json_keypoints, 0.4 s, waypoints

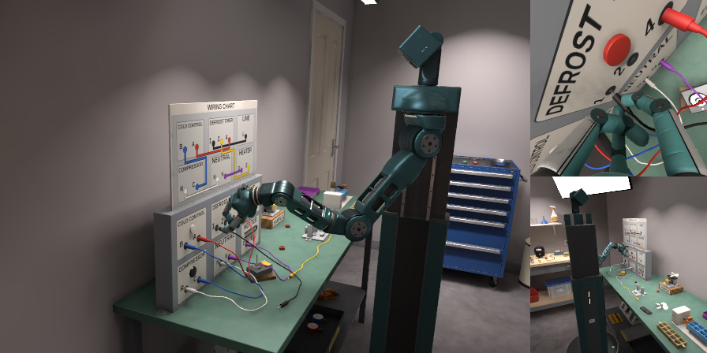R 351 -563 1043, 5 -62 -79, -7 78 -62, 19, tips 0 29 106, 12 7 151, -9 5 149. Base. Camera 1483 82 1504, -89 -40 -21, -41 91 3
{"arm": {"points": [345.2, -489.2, 1137.8, 352.4, -578.4, 1055.5, 349.7, -547.9, 1031.4], "thumb": [0.0, 29.4, 106.0], "index": [11.8, 6.8, 150.7], "middle": [-8.9, 5.2, 148.8]}, "base": [0.0, 0.0, 0.000]}

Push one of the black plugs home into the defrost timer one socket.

{"arm": {"points": [345.0, -495.6, 1138.7, 351.9, -584.4, 1056.4, 349.6, -556.7, 1034.0], "thumb": [0.0, 29.2, 106.3], "index": [-7.0, -4.1, 137.4], "middle": [9.3, -5.7, 134.7]}}
